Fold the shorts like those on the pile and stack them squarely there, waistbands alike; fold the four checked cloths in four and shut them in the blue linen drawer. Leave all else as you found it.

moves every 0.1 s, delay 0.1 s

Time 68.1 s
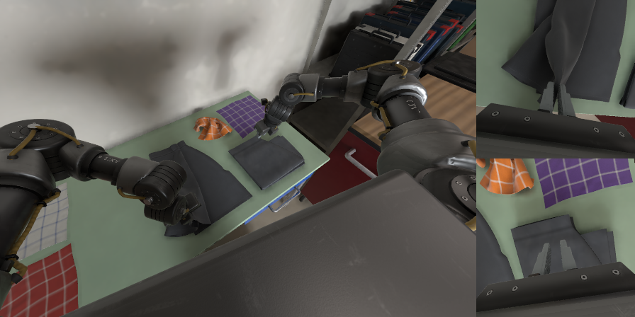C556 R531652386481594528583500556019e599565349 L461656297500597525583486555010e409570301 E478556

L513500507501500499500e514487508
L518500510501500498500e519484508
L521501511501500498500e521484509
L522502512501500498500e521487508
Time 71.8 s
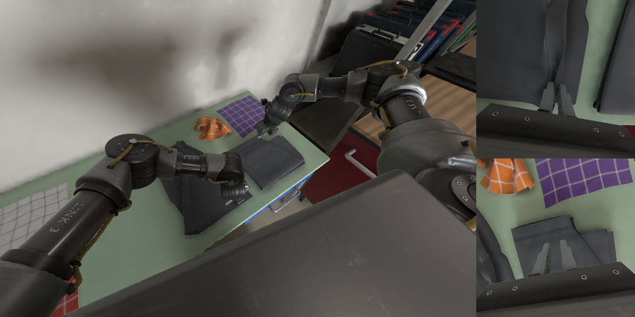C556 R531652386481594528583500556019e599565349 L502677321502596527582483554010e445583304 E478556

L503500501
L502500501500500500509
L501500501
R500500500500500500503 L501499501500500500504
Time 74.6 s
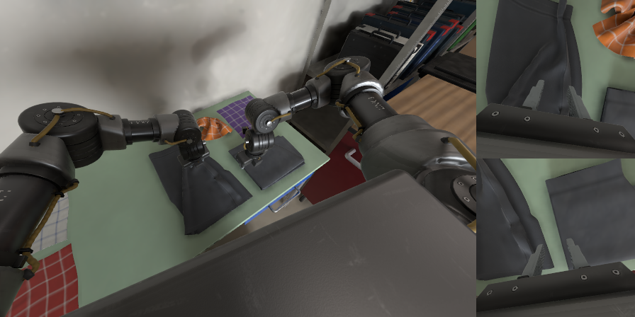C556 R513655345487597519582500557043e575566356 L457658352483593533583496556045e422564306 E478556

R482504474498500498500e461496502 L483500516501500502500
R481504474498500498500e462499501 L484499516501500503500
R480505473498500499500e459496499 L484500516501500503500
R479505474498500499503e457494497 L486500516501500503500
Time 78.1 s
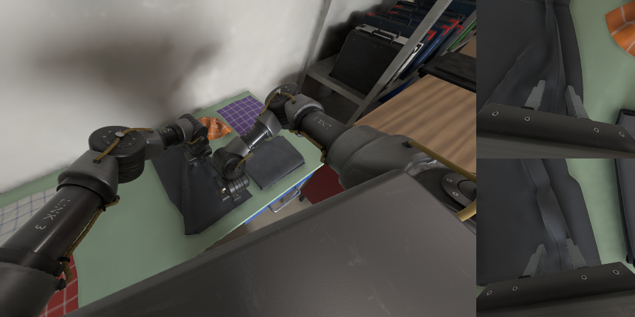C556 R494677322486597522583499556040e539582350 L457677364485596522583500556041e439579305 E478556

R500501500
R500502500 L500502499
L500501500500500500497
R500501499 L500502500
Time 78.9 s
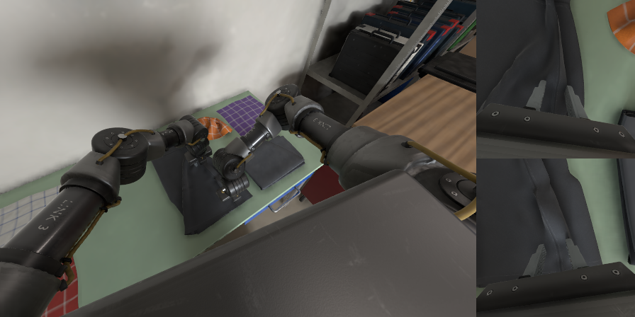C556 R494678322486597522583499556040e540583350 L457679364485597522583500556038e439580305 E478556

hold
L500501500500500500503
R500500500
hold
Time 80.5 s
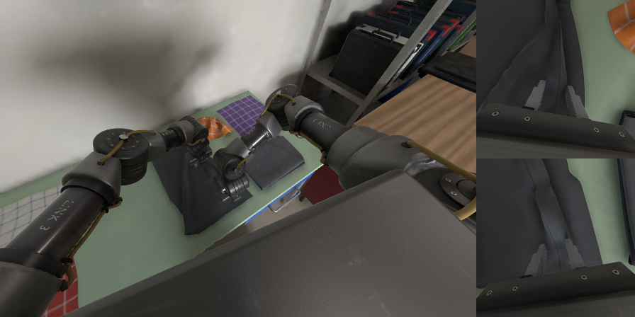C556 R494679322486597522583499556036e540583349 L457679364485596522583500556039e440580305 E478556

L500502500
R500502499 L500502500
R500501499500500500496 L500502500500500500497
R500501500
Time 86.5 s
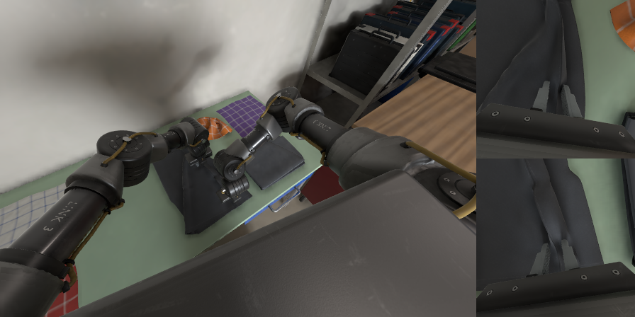C556 R494680323486597522583500556024e540584349 L457680364485596522582500557024e441581305 E478556

R500501500500500500496 L500501500500500499495
hold
R500502500
L500502500
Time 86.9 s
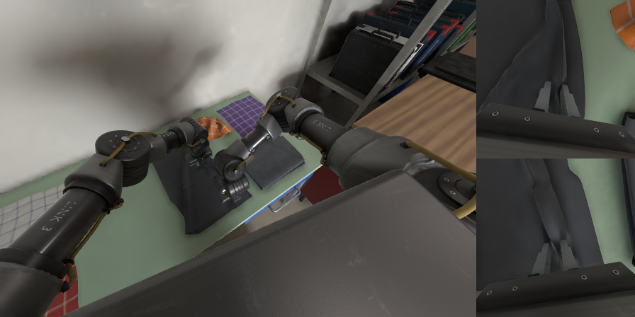C556 R494680322486597522583500556020e540584349 L457680364485597522583500556020e440581305 E478556

R501501500500500500495 L500502500500500500496
hold
L500501500
hold
R500501500499500500496 L500502500499500500495
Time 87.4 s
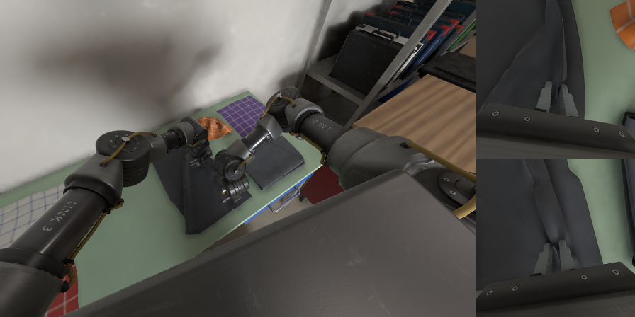C556 R494680322486597522583500556016e541585349 L457680364485596522583500556016e440581305 E478556

hold
R500501501500500500496 L500501500500500500496
hold
R500502500
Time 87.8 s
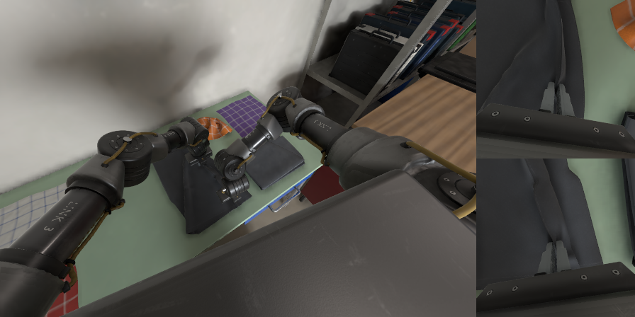C556 R494680322485597521583500556006e541584349 L457680364485597521583500556007e441581305 E478556

L499502500
R500501500500500500495 L499502500500500500495
hold
hold
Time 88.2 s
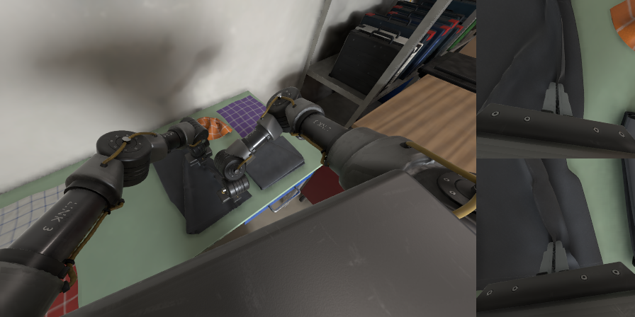C556 R494680322485597521583500556003e541585349 L457681364486597522583500556002e440581305 E478556

hold
L499501500
hold
hold
L499502500
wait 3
Le499507498
Le497513496
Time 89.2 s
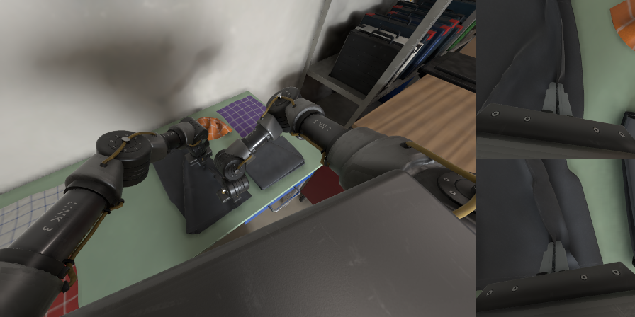C556 R494680322485597521583500556003e541585349 L457681364486597522583500557002e440581305 E478556

Le494516494
Le494517494
Le495516494
Le496516494
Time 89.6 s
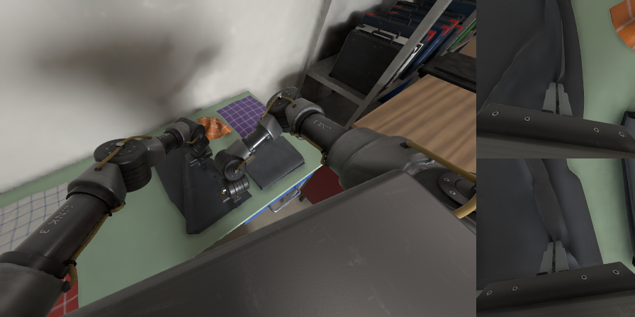C556 R494680322485597521583500556003e541585349 L457681364486597522583500556002e439586303 E478556

Le495516493
Le495516493
Le495517492
Le495519491
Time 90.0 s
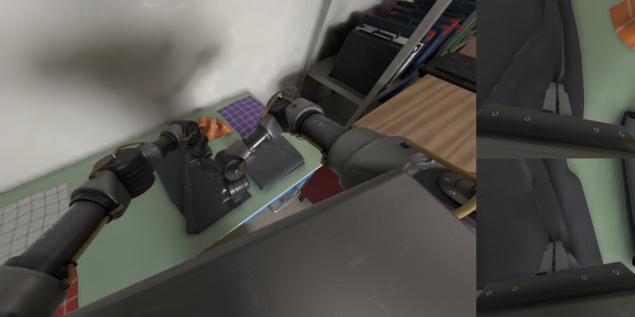C556 R494680322485597521583500556003e541585349 L457681364486597521583500556002e436594300 E478556

Le495521489
Le496521489
Le497521488
Le499521487
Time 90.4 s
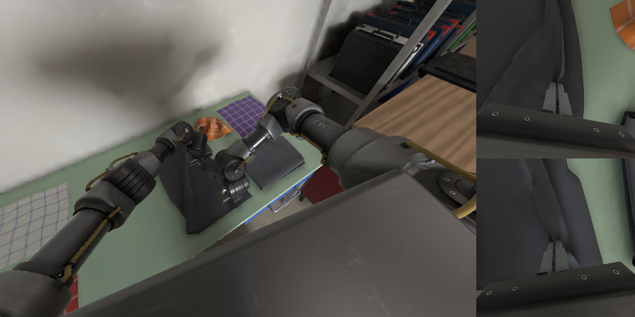C556 R494680322485597521583500556003e541585349 L457680364486597521583500556002e435601296 E478556

Le500522486
Le501523485
L498501500e502523484
R501498501499500501500 L499498500e503515489
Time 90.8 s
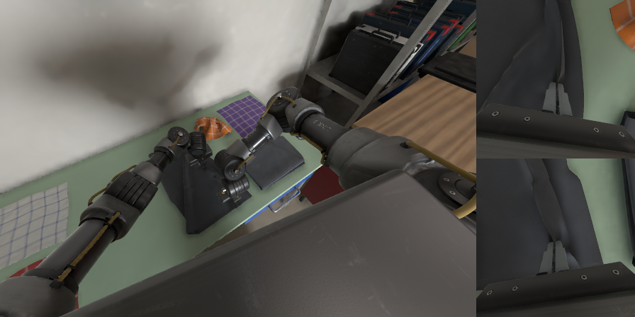C556 R494680322485597521583500556003e541584349 L457680364486597521583500556002e435609290 E478556

R503494502498500502500 L500494501e502506495
R504490504498499503500 L501491503e502500500
R505488504498499503500 L503489503500500501500
R507490505497499504500 L504490503
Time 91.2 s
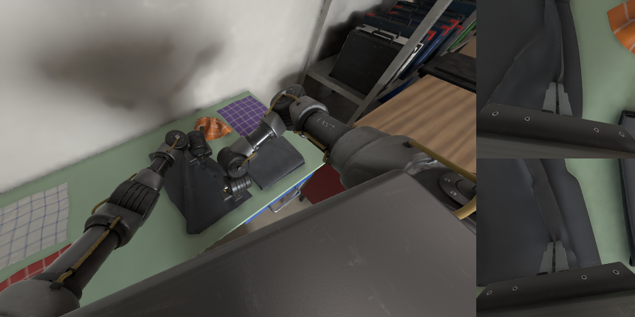C556 R495678323483597519582503557003e546582351 L458678365486597521583500556002e436610289 E478556

R508492505496499505500 L506492503
R511495507496499506500 L507495505
R512497508495499507500 L509497506
R514499508495499508500 L510498507
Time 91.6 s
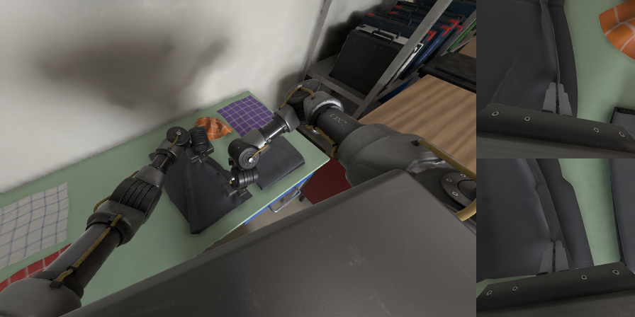C556 R498675325477596515581510558003e556581353 L460676366485597521583500556002e438609290 E478556

R515499509495499508500 L511499507
R514499508495499508500 L511499507
R512500508496499507500 L510500506
R511503507496499506500 L509503505
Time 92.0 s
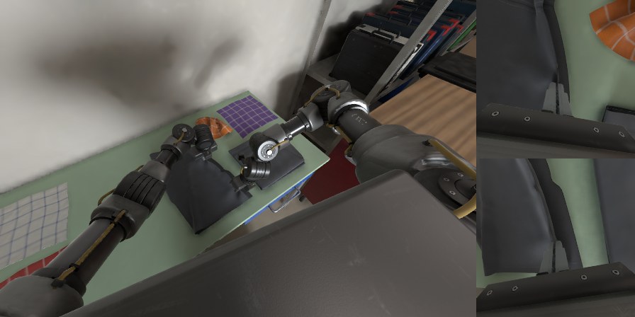C556 R504675328468594508579522557003e576581352 L463675369485597521583501557002e442605293 E478556

R510506506496499505500 L507505505
R508507505497499505500 L506506505
R507507504497500505500 L506505504
R505504503 L504504502
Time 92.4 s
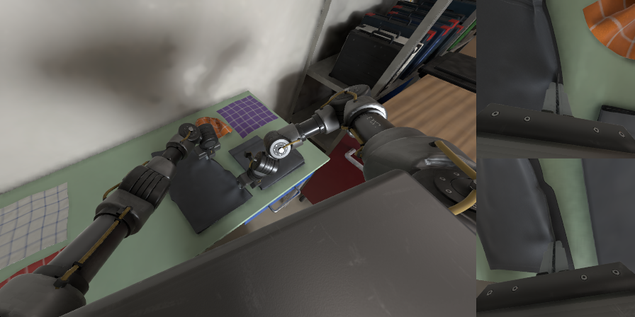C556 R508677331461592503576531557003e588583349 L467677371485597521583501556002e446602295 E478556

hold
hold
hold
hold
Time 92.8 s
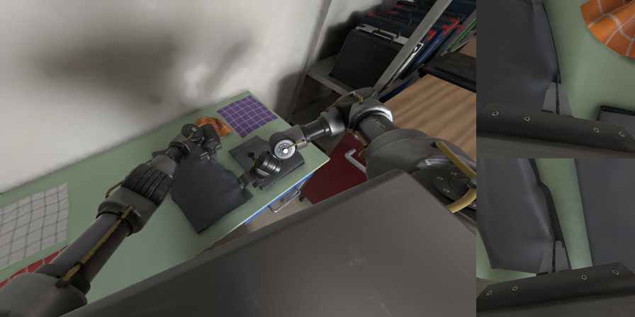C556 R509678332458591502575534556003e591584348 L467678372485597521583501556002e447601295 E478556

hold
hold
hold
hold
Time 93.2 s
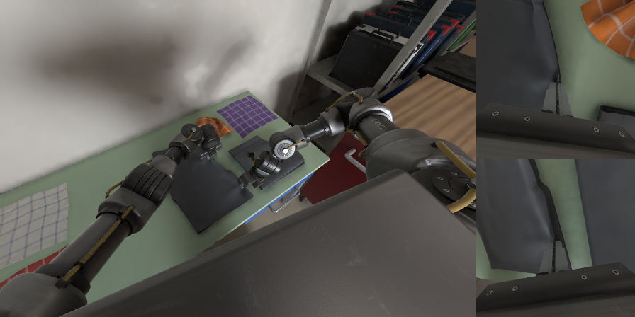C556 R509678332458591502575534556003e591584348 L467678371485597521583501556002e447601295 E478556

R500501500500500500510 L499500500500500500510
L499501500
R501501500
R502500501500500500506 L499501499500500500505
R502500501
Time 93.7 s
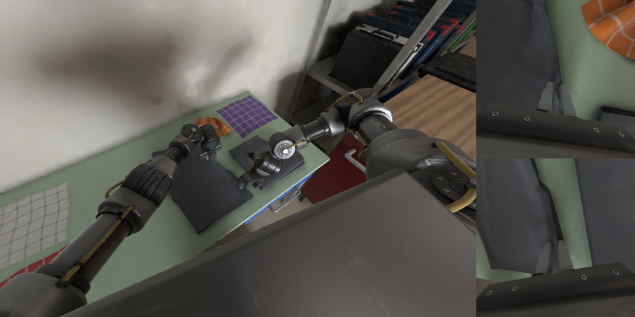C556 R509678332458591502575534556013e591584348 L467678372485597521583501556012e447601295 E478556

R502500501500500500505 L499500499500500500505
R502499501
R502498502 L500499500
R503493502 L501494500
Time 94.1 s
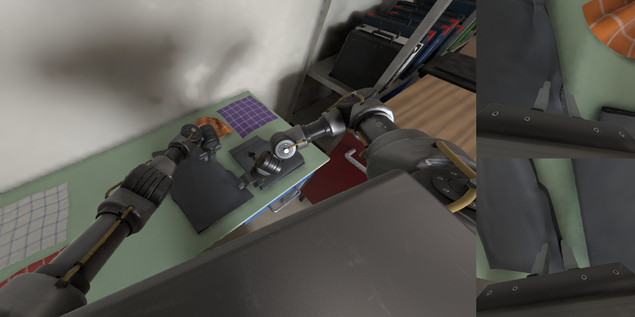C556 R510678332458591502575534556023e592583347 L467678371485597521583501556022e447602295 E478556

R503488502500500500506 L501488500500500500506
R504484502 L500482500
R503482502 L500480500
R503482502499502500500e502484504 L500482500500498499500
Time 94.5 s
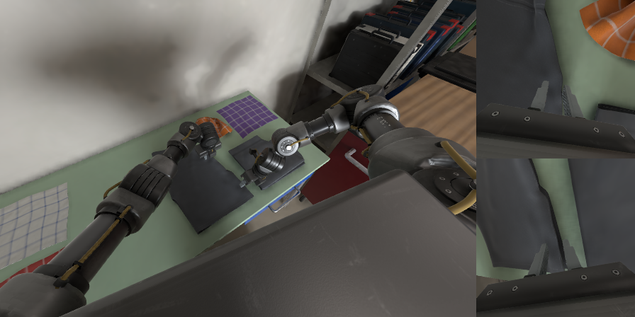C556 R511673333458591502575534556029e594579348 L467673371485597521583500556028e445601295 E478556

R502485501498504499508e498485505 L500485499500495499508
R500488502497508498500e494489505 L498488497499491498500
R498490503496512497504e490492505 L497490494499488497505
R496491505496514496500e486493506 L495491490500486496500
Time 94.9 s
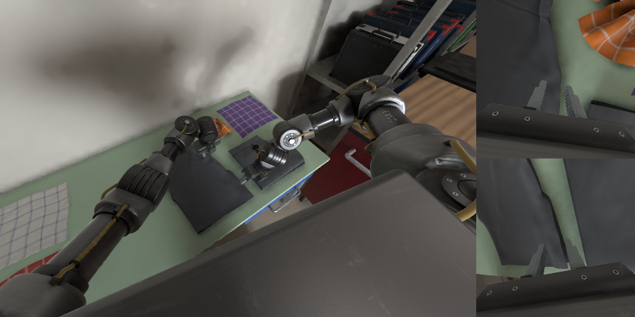C556 R512668334459591502579534551037e594575349 L467668371485597520579499561036e445601295 E478556

R495490507495514496505e485492506 L492491486500485496504
R494491507495514496500e484490507 L490491484500485496500
R495492508496513496500 L489492483499486496500
R496495506497509498500 L493495488500491498500e500506496
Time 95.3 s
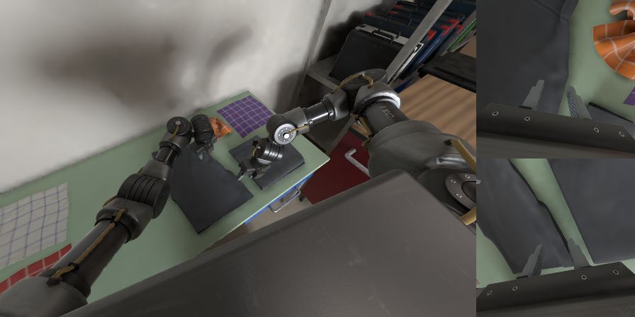C556 R510664336464593503588533533046e589572352 L465664366487598518565495576045e444608291 E478556

R499498503499504499500 L497499495e496491507
L500500500e493480515
L501500501499500500500e492476516
Le492476515
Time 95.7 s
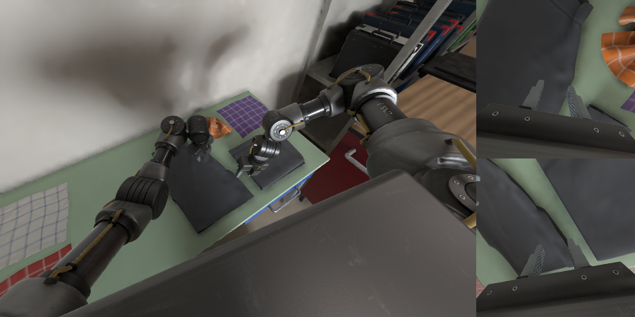C556 R509663338467594504592531525046e586570353 L463663364487598517559494581045e442604294 E478556

Le493476514
Le493477513
Le494478512
Le495479510
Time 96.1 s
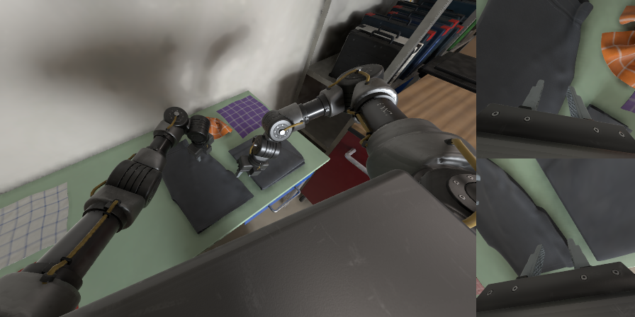C556 R510663338467594504592531525046e586570353 L463663364487598517559494581045e440598298 E478556

Le497480509
L500499499e497481508
Le498481508
Le499481508
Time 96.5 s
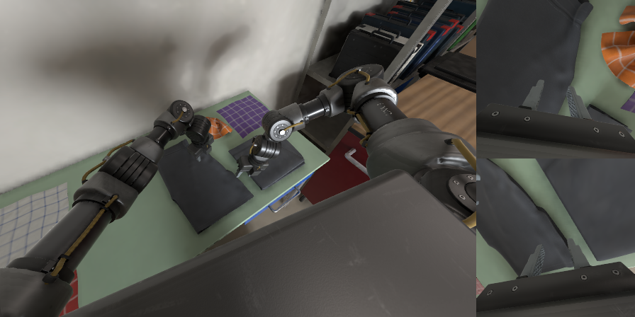C556 R510663338467594504592531525046e586570353 L463663363487598516559494581045e438590301 E478556

Le499481507
Le499482506
Le500482506
Le500482505
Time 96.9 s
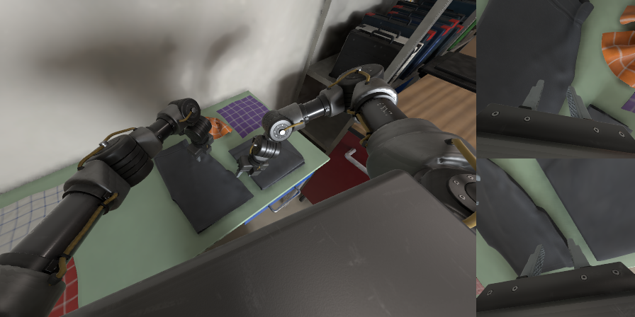C556 R510663338467594504592531525046e586570353 L463663363487598516559494581045e438583304 E478556

Le501481505
Le503481505
Le505480506
R499499501499501500504 L500499498500499500505e501482504
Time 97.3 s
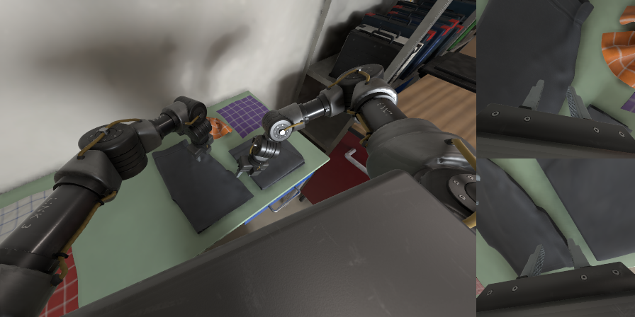C556 R510663338467594504592531525046e586570353 L463663363487598516559494581045e439574306 E478556

R496497504498506499500 L495497491500494498500e486487502
R493494508497511497509 L489494483500489497509
R490493510496513496500 L485493479500486496500
R490493511495514496505 L485494478500486496505
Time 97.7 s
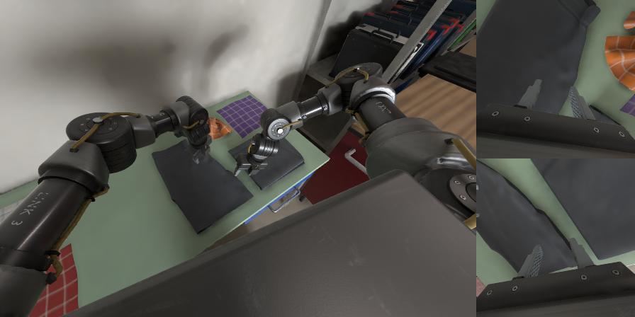C556 R508662339468595504594531518055e583569353 L460662360488598515553493585054e433571307 E478556

R491494511495514496500 L486495479499485496500e470498495
R493496512495515496504 L488496479499485496504e473492496
R492497511495514497500 L488496480499486496500e473490495
R492498511496514497500 L488498480499486496500e476491495
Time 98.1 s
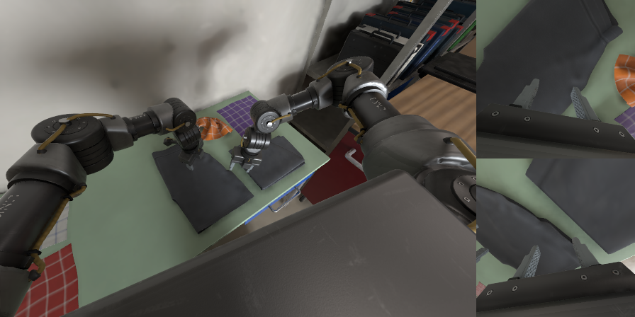C556 R505660345475597503597525495064e576566356 L455659351490599513532491594063e419568305 E478556

R491499509496514496500 L487499482499485497500
R491500508497514496507 L488500484499485497507
R491500508498515496500 L489500485499485497500e482498494
R490500508498515496500 L489501485498485497500e484494495
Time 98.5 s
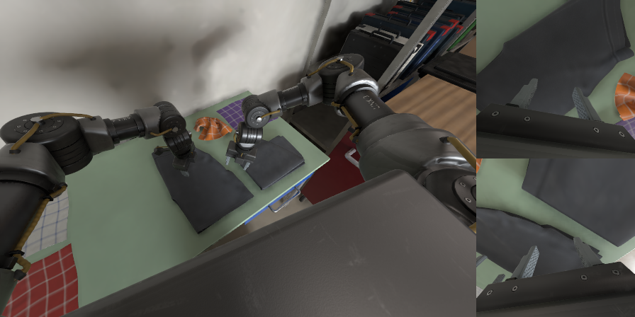C556 R502659348479598502595521478071e571566356 L451659345492599511514490599070e413567303 E478556

R489500507498515496500 L489500485498486498500e487496496
R487501506498515496506 L489501485498485498507e485499494
R486502505499515496500 L489502485498485498500e487498495
R485502505499514496500 L489503485498485498500e486497494
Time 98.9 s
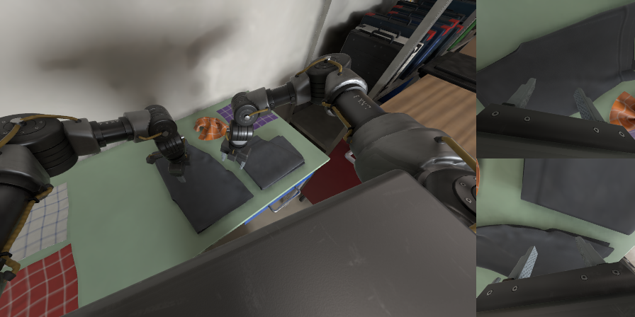C556 R497659351485599503589515458077e562565357 L446659339494600507494492600077e407566301 E478556

R484503504498514496500 L489503486498486498500e485498493
R484503504498515496507 L489503486498486497506e484503492
R483503503498515496500 L489503486498485497500e483503491
R482504503498515496500 L489504486498485498500e485507491
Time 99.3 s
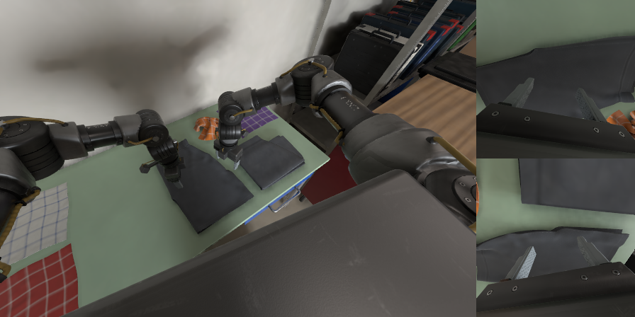C556 R491661353491600503580509440084e552567356 L442661333496600504474495596083e401566298 E478556

R481505503499514497500 L489505486498485498500e486508491
R481505503499514497506 L489506486498486498507e485507490
R481506503498515496500 L489506487499486498500
R483506502498514496500 L491506488499487498500
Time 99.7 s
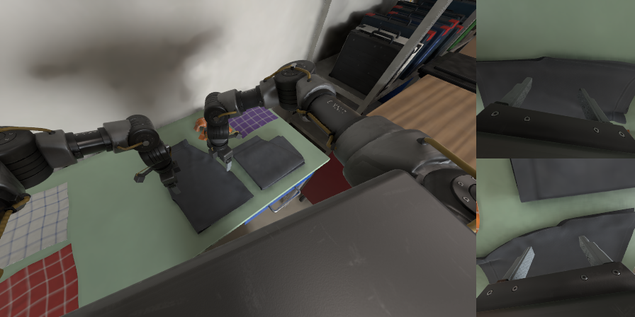C556 R483663354497600502565503424090e538569353 L437663327499600501452499588090e393569294 E478556

R489504501 L494504493499491498500
R495501500500503499500
R500500500 L500500500
hold
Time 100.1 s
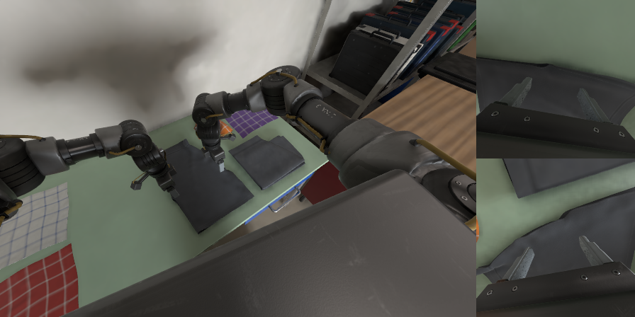C556 R479664354500600500557500418090e534570351 L435664325501600500444501583090e391570292 E478556

hold
hold
R500505500 L499506499
R501512501 L500512499
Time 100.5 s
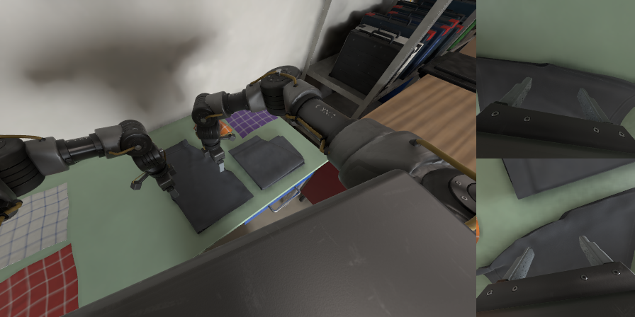C556 R479664354500600500557500418090e534570351 L435664325501600500444501583090e391570292 E478556

R501518501 L501517500500500501500
R501520501500500501500 L501520501
R501521501 L501521500
R501521501 L500521499
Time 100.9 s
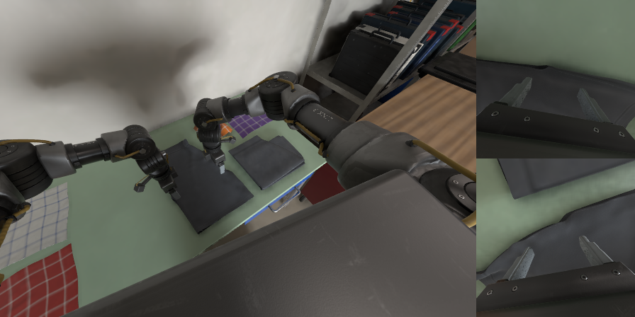C556 R480671355500600500557500418090e533576350 L435671325500600500444500583090e393576292 E478556

R501519500 L500519499
R501515500 L500516499
R501509500 L500509499
L501503500
